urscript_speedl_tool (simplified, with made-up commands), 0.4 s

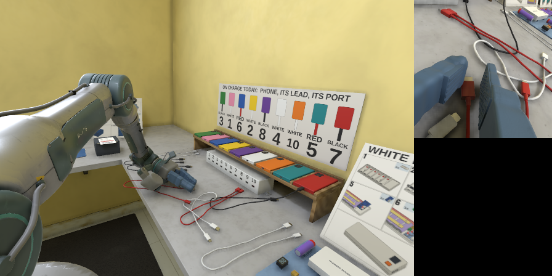R -46 403 695, 86 34 -38, -37 -9 -92, 20. Base. Camera 426, 1 28 96, 100 -4 0

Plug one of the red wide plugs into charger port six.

speedl(in_tool([-0.016, -0.003, -0.008, 0.00, 0.00, 0.00]), a=5)
rq_move(199)
set_base([0.000, 0.000, 0.000])
